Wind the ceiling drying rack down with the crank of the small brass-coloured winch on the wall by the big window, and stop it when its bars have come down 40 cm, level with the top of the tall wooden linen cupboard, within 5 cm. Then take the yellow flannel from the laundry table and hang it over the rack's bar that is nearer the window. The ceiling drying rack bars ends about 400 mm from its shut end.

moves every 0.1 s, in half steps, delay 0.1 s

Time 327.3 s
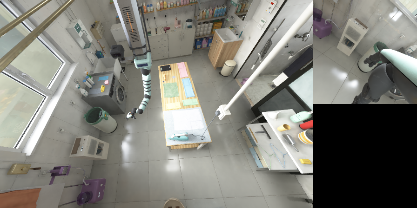C558 R356851407500600500400500494096t515488623i526605624m505606625r484606622l460602603e424803467

hold
R478498504500496506500t500503501i500497501m500496500r500496500l501497501
R443494509503488518500t500507501i499493501m500493500r501493500l501495503
R426490510504484524500t500510501i499490501m500490500r501490500l502493503
R427488506501482525500t500511500i499490500m500489500r501490500l501494503
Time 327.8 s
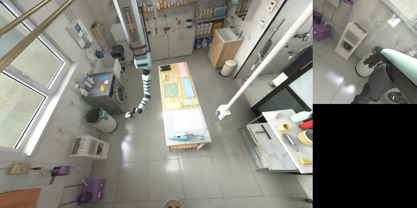C558 R346850408489599502401490487089t515495624i525598626m505599625r485599622l461597606e423804470

R434488504500480523500t500510500i499490500m500489500r501489500l501495502
R441488502498480522500t500510500i499490500m500489500r501489500l501494502
R449488498495480524500t500511500i499489500m500489500r501489500l502492502
R457490496493480523500t500506500i500496500m500495500r500495500l502491502
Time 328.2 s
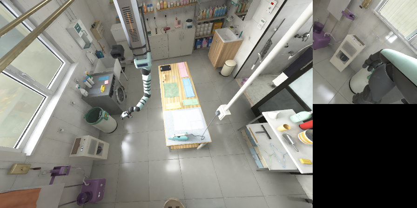C558 R332847409473596498408473472063t515508624i524585626m505585625r486585622l463589609e423805477

R465488492494478521500t500505500i500497500m500495500r500495500l502492501
R472488490493476519500t500503500i500498500m500499500
R480490490489476516500t500514499i499492499m500496499
R491492489489476516500t500501500i500498500m500499500
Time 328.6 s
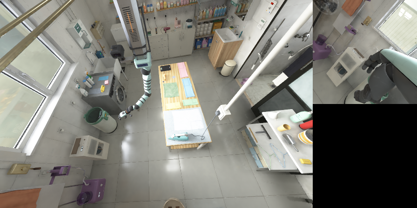C558 R325845407461591488418460459051t515515624i523580626m505581625r486581622l465581610e424807483

R499490487487476515500t500508500i500496500m500496500
R508490488486476513500t500494500i500502500m500500501
R514492487485474510500t500496500i500502500
R522492488483474508500
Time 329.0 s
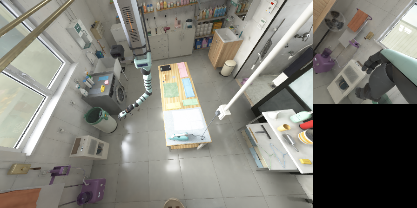C558 R326842403456585472432448449049t515515624i523579625m505580626r486580622l465581610e426808489

R521494493488480505500i500501500
R509498496
hold
hold
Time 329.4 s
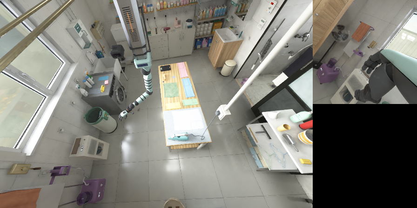C558 R328841401457582464437443446052t515514624i523580625m505580626r486580622l465581610e428808491

R498502506502500501500
R488508526513502506500
R479516550524504509500
R476520562530502511500
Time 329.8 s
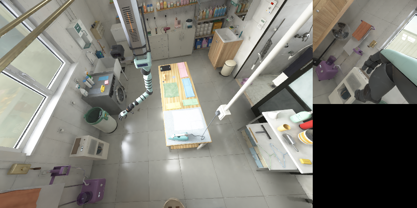C558 R326843408453584472439447442052t515513624i523580625m505580626r486580622l465581610e429808492

R476520562532502511500
R478518562533502509500
R482518563531502507500
R485518566531502507500
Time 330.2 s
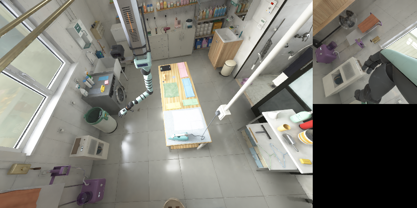C558 R321848423447585494441458431052t515513624i523580625m505580626r486580622l465581610e430808494

R488516563531500507500
R488516563532500505500
R490514564532500505500
R492512564530498502500
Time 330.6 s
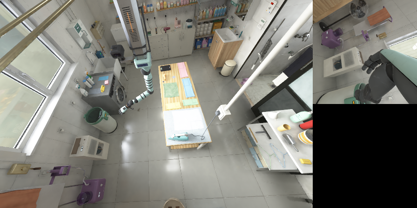C558 R319851438444581514443474422052t515513624i523580625m505580626r486580622l465581610e432808496

R494514565531498501500
R497512562531498501500
R501512561531496501500
R501510563529496500500
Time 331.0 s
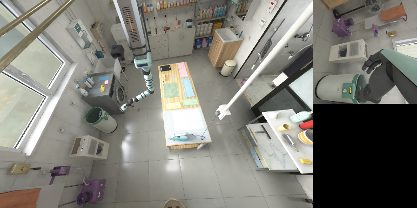C558 R318854453443576531445493417052t515513624i523580625m505580626r486580622l465581610e434809497

R501510561530496498500
R506510560528496496500
R506510558528494496500
R508508560528494496500
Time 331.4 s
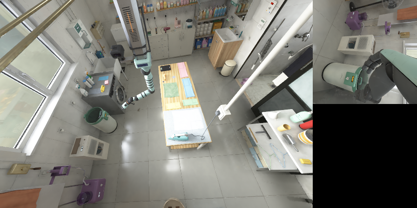C558 R319856467443569545449513415052t515513624i523580625m505580626r486580622l465581610e436808498

R509506557526494495500
R511508555527492493500
R513508556527492493500
R514506554525492493500
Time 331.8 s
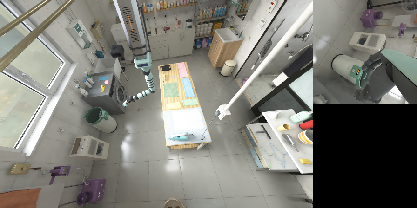C558 R322857480443561555455532417052t515513624i523580625m505580626r486580622l465581610e439808499

R516506552524492490500
R517506551524492490500
R519506549522490490500
R520506547522490488500
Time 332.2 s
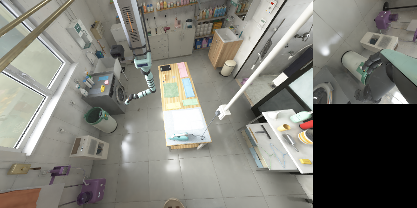C558 R327858493443555561466552422052t515513624i523580625m505580626r486580622l465581610e441808499

R520504547522490488500
R520504545520490489500
R523506544518488488500
R523504542518488487500
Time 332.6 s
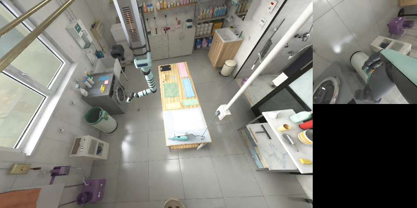C558 R331859502443551564476564427052t515513624i523580625m505580626r486580622l465581610e444808499

R524504540518488487500
R524504538516488486500
R527504537515488485500
R526504534514486487500
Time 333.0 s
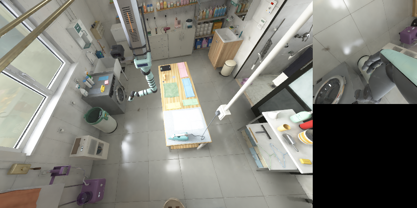C558 R337860510442550565491575434052t515513624i523580625m505580626r486580622l465581610e446808499

R526504532514486487500
R528504533513486485500
R527504530511486484500
R529504529510486486500
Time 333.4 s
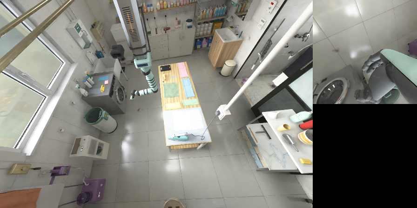C558 R343861517440550562507581441052t515513624i523580625m505580626r486580622l465581610e448808499

R530504527510484486500
R530504525508484486500
R526502520506486487500
R517502513505492491500
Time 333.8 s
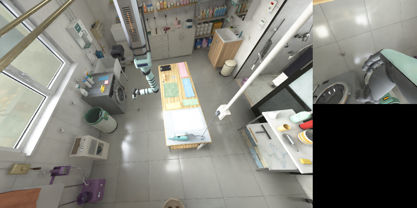C558 R349861522438553558522583448052t515513624i523580625m505580626r486580622l465581610e451807498

hold
hold
R498500499500500500500
hold
R500500500
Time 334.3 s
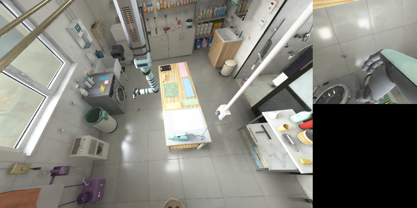C558 R350862523438553557524583449052t515513624i523580625m505580626r486580622l465581610e451807498

hold
B499499497
B497496491
B494493483
B491490477
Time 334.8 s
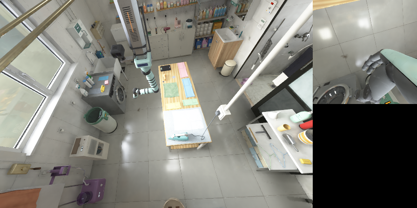C558 R352862527440553559523583449052t515513624i523580625m505580626r486580622l465581610e452807499

B489488470
B486486464
B484483459
B482481453
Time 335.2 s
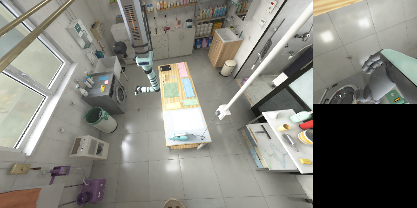C558 R361862542446553565517583446052t515513624i523580625m505580626r486580622l465581610e458807504

B480479447
B478477442
B476475438
B474474434
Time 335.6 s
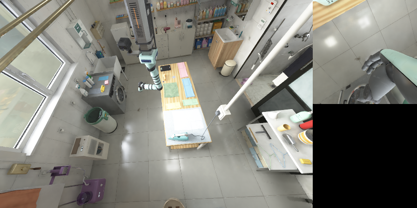C558 R380861565459553574507583444052t515513624i523580625m505580626r486580622l465581610e468807510

B473472430
B472471426
B470470423
B469470421
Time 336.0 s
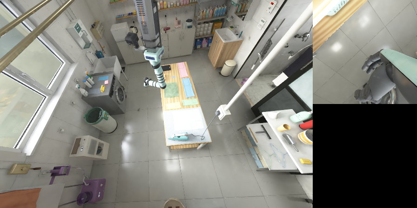C558 R409861589476553581495583444052t515513624i523580625m505580626r486580622l465581610e483807515

B468469420
B468468419
B468468418
B468468418
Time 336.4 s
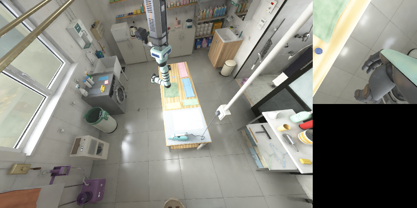C558 R447861606497553584481583447052t515513624i523580625m505580626r486580622l465581610e500807517

B468468418
B468468419
B469469421
B470470423
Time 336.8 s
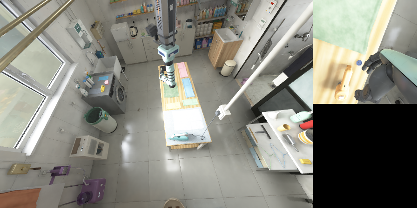C558 R488861614519554582468583454052t515513624i523580625m505580626r486580622l465581610e517807514

B471471425
B472472429
B474474432
B475475436
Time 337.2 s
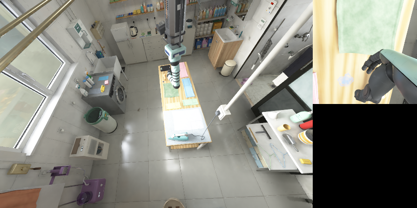C558 R529861611538553575458583463052t515513624i523580625m505580626r486580622l465581610e531807508

B477477441
B479478446
B482480450
B484482456
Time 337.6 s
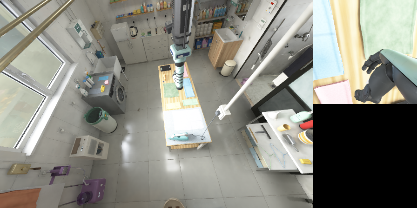C558 R553862605549553569453583470052t515513624i523580625m505580626r486580622l465581610e541807501

B486485463
B488488469
B491490475
B493492481
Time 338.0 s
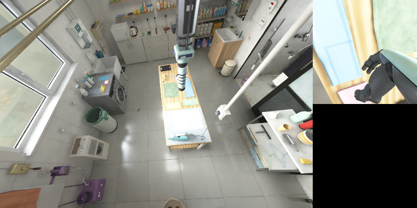C558 R569862598556553563450583475052t515513624i523580625m505580626r486580622l465581610e546807497

B495495488
B498498494
B501498496
B503496493
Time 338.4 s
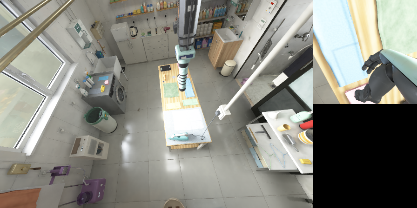C558 R571862597558553562449583476052t515513624i523580625m505580626r486580622l465581610e547807496

B505493486
B506491479
B508488472
B510484466
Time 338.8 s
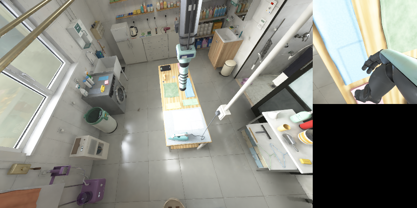C558 R580862598561553558448583479052t515513624i523580625m505580626r486580622l465581610e550807499

B512481460
B514479455
B515477450
B517474444
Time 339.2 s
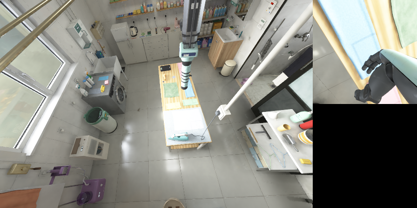C558 R601861599569553549445583486052t515513624i523580625m505580626r486580622l465581610e557807505

B518471439
B519469435
B520468432
B521467428
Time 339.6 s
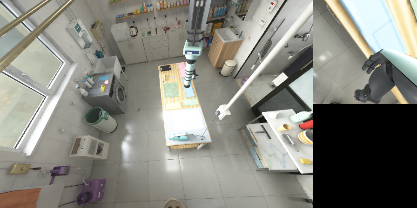C558 R631862595577553535444583498052t515513624i523580625m505580626r486580622l465581610e568807511

B521465425
B522463422
B523462420
B523462419
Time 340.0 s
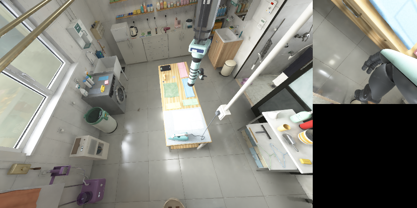C558 R664861583583553515445583511052t515513624i523580625m505580626r486580622l465581610e584807516

B523461418
B523461417
B524461417
B524461418
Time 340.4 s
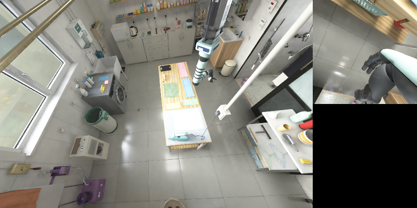C558 R695862561584553494449583525052t515513624i523580625m505580626r486580622l465581610e601807517

B523462419
B522462420
B522463423
B522465425
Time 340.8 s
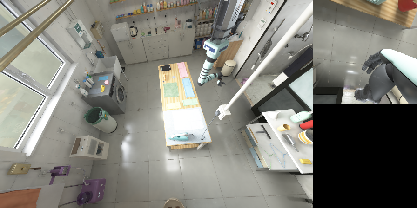C558 R720861532580553473457583536052t515513624i523580625m505580626r486580622l465581610e617807513

B521467429
B519468432
B518470436
B517472440
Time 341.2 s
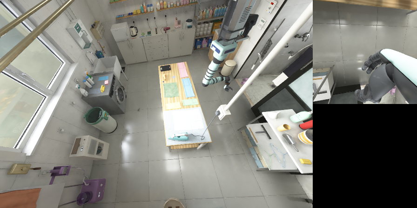C558 R734861504573553457466583545052t515513624i523580625m505580626r486580622l465581610e630807507

B517475445
B515477450
B513479456
B512482462
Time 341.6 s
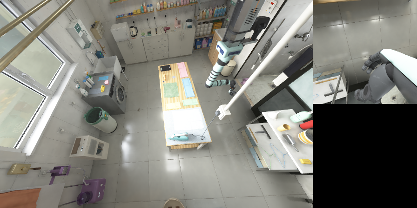C558 R741861482565553446473583550052t515513624i523580625m505580626r486580622l465581610e638807501

B510485467
B508488473
B506491480
B505494486
